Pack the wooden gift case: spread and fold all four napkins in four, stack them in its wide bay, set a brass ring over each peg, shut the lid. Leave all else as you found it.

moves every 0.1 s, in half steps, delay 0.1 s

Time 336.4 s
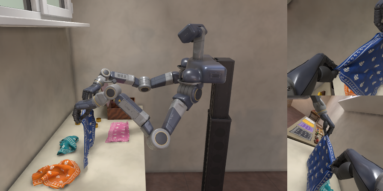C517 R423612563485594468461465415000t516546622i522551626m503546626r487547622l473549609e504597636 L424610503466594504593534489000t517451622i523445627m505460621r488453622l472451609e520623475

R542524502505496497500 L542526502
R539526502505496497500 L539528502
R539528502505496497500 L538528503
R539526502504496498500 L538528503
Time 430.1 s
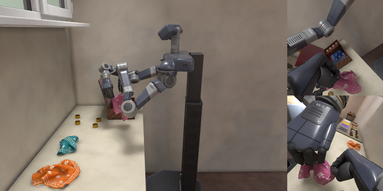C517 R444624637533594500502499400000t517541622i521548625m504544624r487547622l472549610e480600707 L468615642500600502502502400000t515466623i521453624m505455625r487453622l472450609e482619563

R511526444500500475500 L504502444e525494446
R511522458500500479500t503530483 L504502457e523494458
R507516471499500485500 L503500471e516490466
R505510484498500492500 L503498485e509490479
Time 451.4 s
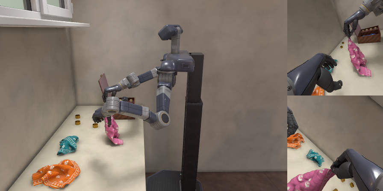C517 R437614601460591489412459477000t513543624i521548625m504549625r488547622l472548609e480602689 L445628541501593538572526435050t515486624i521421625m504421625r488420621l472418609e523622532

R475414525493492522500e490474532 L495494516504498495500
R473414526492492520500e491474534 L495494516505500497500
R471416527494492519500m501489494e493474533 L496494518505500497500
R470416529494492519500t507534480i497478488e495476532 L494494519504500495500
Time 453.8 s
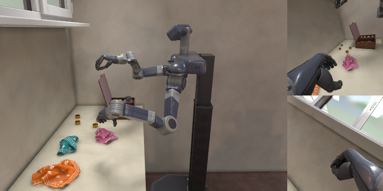C517 R433562593432567471439426473000t514543622i522551625m503550625r488551622l472552609e495587685 L460626527508587548575527440050t515486624i521421625m504421625r488420621l472418609e536623510

B485516500
hold
R497500511498500501500
hold
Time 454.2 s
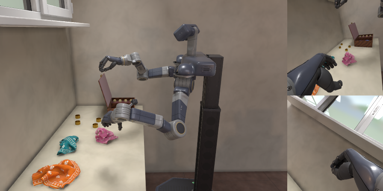C517 R435563591432567471438426474000t514543623i522551625m504550625r488551622l472552609e498588681 L462625524508588548575526440050t515486624i521421625m504421625r488420621l472418609e539623505

hold
hold
hold
hold
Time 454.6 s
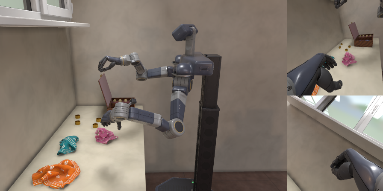C517 R435563591432567471439426473000t514543623i522551625m504550625r488551622l472552609e498588681 L462626524508587548575526440050t515486624i521421625m504421625r488420621l472418609e540623505

hold
hold
hold
hold
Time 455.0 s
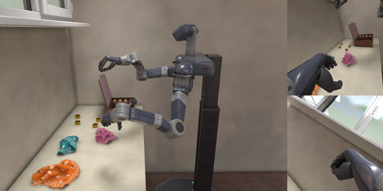C517 R435563591432567471439426473000t514543623i522551625m504550625r488551622l472552609e498588681 L462625524508588548575526440050t515486624i521421625m504421625r488420621l472418609e540623505

hold
hold
hold
hold
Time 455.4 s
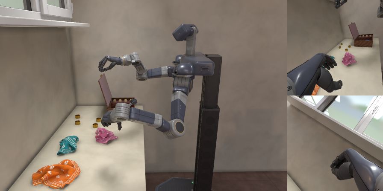C517 R435563591432567471439426473000t514543623i522551625m504550625r488551622l472552609e498588681 L462626524508588548575526440050t515486624i521421625m504421625r488420621l472418609e540623505

hold
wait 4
R501510506501500497500t500500501i499500500m500501500r500502500l500502500
R498526513503500494500t500490502i501509502m500509501r499509501l499509501
R492544520503500489500t500477502i500522502m500521502r500520501l499519501
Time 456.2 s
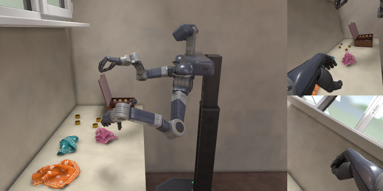C517 R434567592434570472436428472001t514539624i522556627m504554626r487556622l471558610e498589682 L462626524508588548575526440050t515486624i521421625m504421625r488420621l472418609e540623505

R488556524506500486500t500472500i500525500m500524501r500522500l500522500
R487570530507500483500i499518500m500515499e510520522
R484578534508500482500t500490499i499510498m500511498r500510499l501510499e511520524
R484584534509500479500m500506499r500506499l501506499e511524521
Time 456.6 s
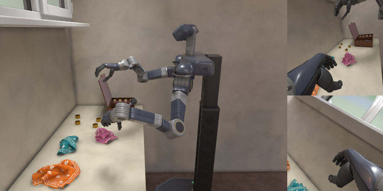C517 R431581598442578475429437469045t514515624i522577627m504574625r487575622l472577610e500594686 L462625524508588548575526440050t515486624i521421625m504421625r488420621l472418609e540623505

R484584534509500479500e510524515
R483582532508500480500t501501501i499500500e511522517
R484582534508500480500e510520515
R484582534509500479500e510520510
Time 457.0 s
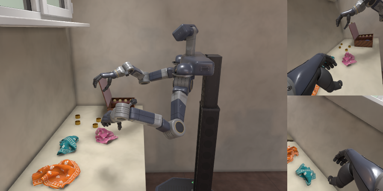C517 R428600605455587481420451465048t515515624i521579626m504578625r487579621l472581609e503599690 L462626524508588548575526440050t515486624i521421625m504421625r488420621l472418609e540623505

R482582534509500479500e509516509
R482582534509498479500e506510508
R484584534509498479500
R484582534509498479500
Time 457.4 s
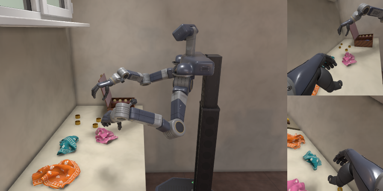C517 R424619612470594487414467462048t515516625i521578626m504578625r487579621l472581609e505602692 L462626524508588548575526440050t515486624i521421625m504421625r488420621l472418609e540623505

R484582534509498479500
R483584532508498482500
R484586529507498483500e501510488
R486586525508498485500e499510485
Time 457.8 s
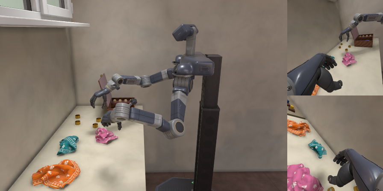C517 R420638619485599493411483458048t515516625i521578626m504578625r487579621l472581609e505605690 L462625524508588548575526440050t515486624i521421625m504421625r488420621l472418609e540622505

R487588523506498486500e498514479
R490590519505500488500
R491586516506500490500
R493580513505500493500
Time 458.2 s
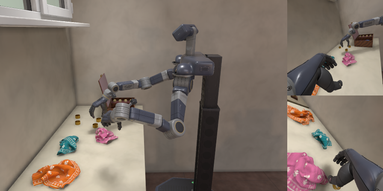C517 R417660623496600498410495457048t515516625i521578626m504578625r487579621l472581609e505609685 L462626524508588548575526440050t515486624i521421625m504421625r488420621l472418609e540623505

R494568510502500495500
R498552508503500496500
R498534505
R502516504500500500500
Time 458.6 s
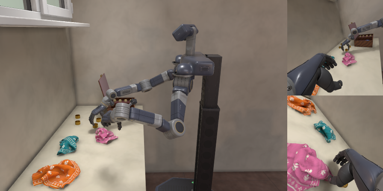C517 R416670624498600500410498457048t515516625i521578626m504578625r487579621l472581609e506612680 L462626524508588548575526440050t515486624i521421625m504421625r488420621l472418609e540623505

R504504503
hold
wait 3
R503496501
hold
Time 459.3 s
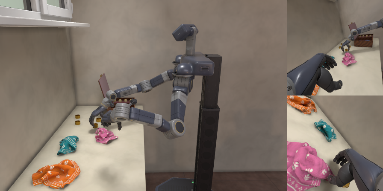C517 R416671624498600499410498457048t515516625i521578626m504578625r487579621l472581609e506612680 L462626524508588548575526440050t515486624i521421625m504421625r488420621l472418609e540623505

hold
hold
R504502503
R505508504
R506516506
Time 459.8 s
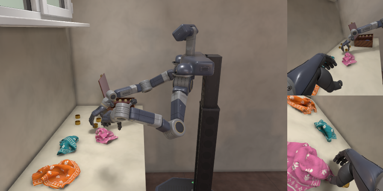C517 R416671625498600499410498457048t515516625i521578626m504578625r487579621l472581609e506612680 L462626524508588548575526440050t515486624i521421625m504421625r488420621l472418609e540623505

R506522508
R506528508
R506532506
R504530503e499502489
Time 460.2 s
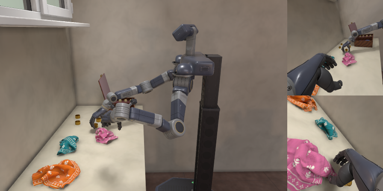C517 R417677626498600499410498457048t515516625i521578626m504578625r487579621l472581609e507615679 L462626524508588548575526440050t515486624i521421625m504421625r488420621l472418609e540623505

R503524501
R503516501
R504512503
R504506503
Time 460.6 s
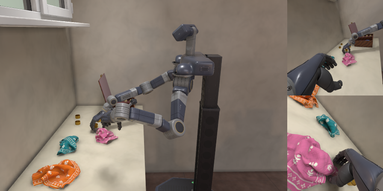C517 R417682626498600499410498457048t515516625i521578626m504578625r487579621l472581609e507615678 L462626524508588548575526440050t515486624i521421625m504421625r488420621l472418609e540623505

hold
hold
hold
Rt500505500i500495500m500496500r500496500l500495500
Ri500494500m500495500r500495500l500494500
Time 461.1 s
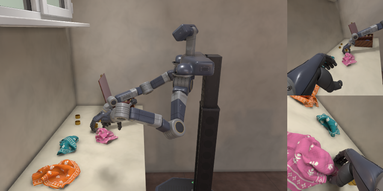C517 R417682626498600499410498457045t515517625i521576626m504577625r487577621l472578609e507615678 L462626524508588548575526440050t515486624i521421625m504421625r488420621l472418609e540623505

Rt500505500i500494500m500495500l500494500
Rt500505500i500494500m500495500r500495500l500494500
Rt500505500i500494500m500495500r500495500l500494500
Rt500505500i500493500m500495500l500494500
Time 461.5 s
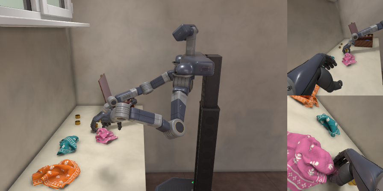C517 R417682626498600499410498457035t515520625i521569626m504571625r487572621l472571609e507615678 L462625524508588548575526440050t515486624i521421625m504421625r488420621l472418609e540623505

Rt500506500i500493500m500495500r500496500l500495500
Rt500506500i500493500m500495500r500496500l500495500
Rt500507499i500493499m500495500r500496500l500495500
Rt500507499i500493499m500495500r500496500l500495500
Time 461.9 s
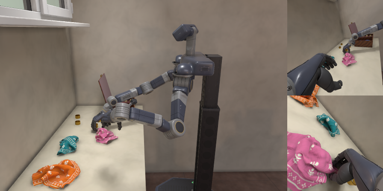C517 R417682626498600499410498457022t515525625i521561626m504565625r487567621l472565609e507615678 L462625524508588548575526440050t515486624i521421625m504421625r488420621l472418609e540623505

Rt500507500i500494500m500495500r500496500l500495500
Rm500495500r500496500l500495500
Rt500505500i500495500m500495500r500496500l500495500
Rt501507500i500494500m500495500r500496500l500495500
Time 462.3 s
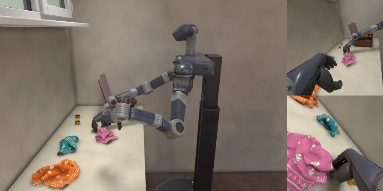C517 R417682626498600499410498457009t515532625i521554626m504558625r487561621l472558609e507615678 L462625524508588548575526440050t515486624i521421625m504421625r488420621l472418609e540623505

Rt500507499i500494499m500495500r500496500l501495500
Rt500507500i500494499m500495500r500495500l501495500
Rt500507500m500495500r500495500l500495500
Rm500495500r500495500l500495500
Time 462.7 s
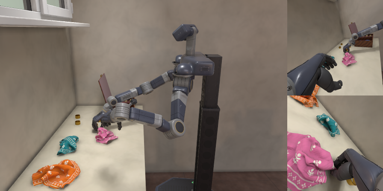C517 R417682626498600499410498457000t515536626i521551626m504553626r487556621l472552609e507615678 L462625524508588548575526440050t515486624i521421625m504421625r488420621l472418609e540623505

Rt500510499i500496499m500494500r500495500l500496500
Ri500498499m500496499r500494500
Rt502521492i499489496m500495497r500493500
Rt504536483i498481491m501491494r500495500
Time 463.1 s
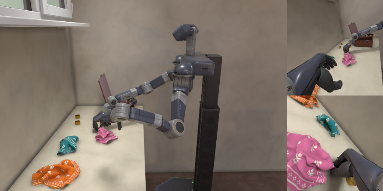C517 R417682626498600499410498457000t514537626i521551626m504550626r487549622l472549609e507615678 L462626524508588548575526440050t515486624i521421625m504421625r488420621l472418609e540623505

Rt506546474i497475487m501488493
hold
hold
hold
hold
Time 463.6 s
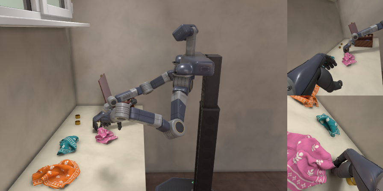C517 R417682626498600499410498457000t514540625i522551626m506551626r487547622l472549609e507615678 L462625524508588548575526440050t515486624i521421625m504421625r488420621l472418609e540623505

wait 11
R505474497
R508448494497500504500
R507436496
R507442496497500504500
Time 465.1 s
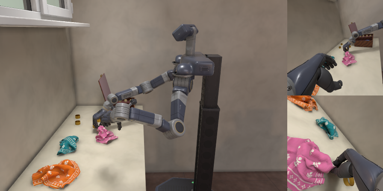C517 R418674625496600498410496457000t514540625i522551626m506551626r487547622l472549609e507614682 L462626524508587548575526440050t515486624i521421625m504421625r488420621l472418609e540623505

R505462497
R504486500
hold
hold
hold
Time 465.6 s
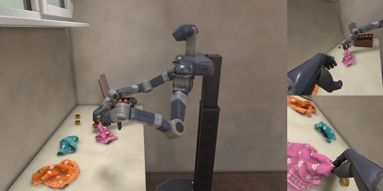C517 R418669624495600498410495457000t514540625i522551626m506551626r487547622l472549609e507613684 L462626524508587548575526440050t515486624i521421625m504421625r488420621l472418609e540623505

R505486497499500503500
R508472494
R510458490497500506500
R511444487496502509500e499488519
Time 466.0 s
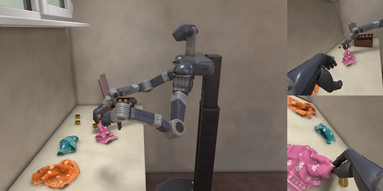C517 R419664622493600496410492457000t514540625i522551626m506551626r487547622l472549609e508613685 L462626524508588548575526440050t515486624i521421625m504421625r488420621l472418609e540623505

R514432484495502512500e500486521
R516424480495500512500e498484517
R517420477493498513500
R517420477493500513500
